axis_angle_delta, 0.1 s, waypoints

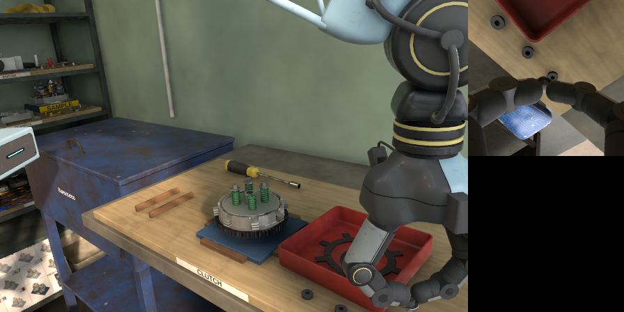R 882 -253 77, 0 -1 -100, 99 11 0, 3, tips 0 -16 158, 30 101 173, 0 10 160, -30 100 173. Camera 723 -590 371, -7 94 -32, 100 5 -7

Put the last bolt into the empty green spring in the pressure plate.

position: -4.6 6.0 2.1; rotation: -0.44 0.68 -0.59 0.3; gripper: 0.0; thumb: 0.0 0.3 -0.2; index: 0.0 0.0 0.0; middle: 0.0 -0.5 -0.2; ring: 0.0 0.0 0.0
